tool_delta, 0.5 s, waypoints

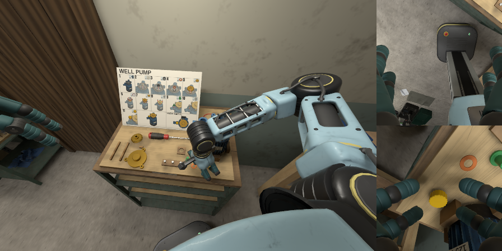R 61 528 237, 12 99 3, -51 3 86, 38, tips 19 -27 112, 19 27 113, -19 27 112, -19 -27 112. L -305 191 124, 0 100 0, 91 0 41, 112, tips 19 66 131, 19 -66 131, -19 -66 131, -19 66 131. Base. Head -24 49. Camera 1397, 0 75 66, 100 0 0

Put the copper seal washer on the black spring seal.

R502519510501510539490t500505497i500495497m500496497r500504497 L500501500500500500500 B500500500
